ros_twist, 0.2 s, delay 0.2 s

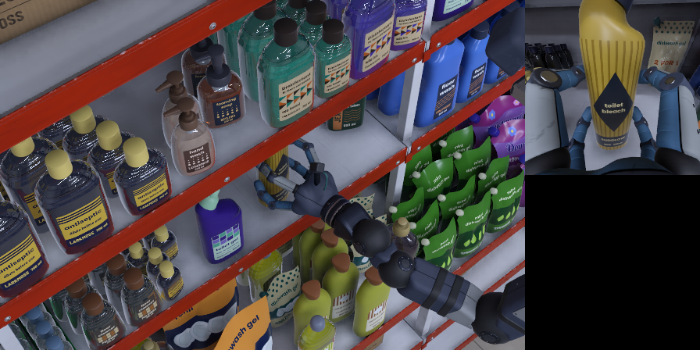R 594 180 1271, 99 13 -2, 7 -70 -71, 88, tips 0 -54 146, 48 5 146, 3 50 146, -52 -4 146. Base. Camera -199 760 2628, 47 -33 -82, -61 -79 -4

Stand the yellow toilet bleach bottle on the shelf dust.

twist: {linear: {x: -0.020, y: 0.024, z: -0.045}, angular: {x: 0.02, y: 0.03, z: -0.04}}
gripper: {position: 0.073}
thumb: {thumb_x: 0.000, thumb_y: 0.000, thumb_z: 0.000}
index: {index_x: 0.000, index_y: 0.000, index_z: 0.000}
middle: {middle_x: 0.000, middle_y: 0.000, middle_z: 0.000}
ring: {ring_x: 0.000, ring_y: 0.000, ring_z: 0.000}
cmd_vel: {linear: {x: 0.000, y: 0.000}, angular: {z: 0.00}}
